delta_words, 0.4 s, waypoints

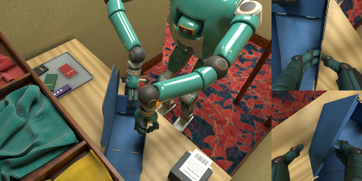R -14 867 643, -15 93 -34, 24 -30 -92, 75, tips 0 -45 146, 12 51 146, -12 43 147. L 57 843 473, 0 100 0, 100 0 -8, 0, tips 0 15 143, 12 2 144, -12 0 144. Base. Camera 1669, 2 77 63, 100 -2 0

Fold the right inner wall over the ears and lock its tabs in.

R left 1 down 8 near 1 tipaway 2 cw 7 tipright 3 close 5t500505500i500499500m500498500 L down 10 away 1 tipaway 0t500479490i500516491m500516492 B500500500
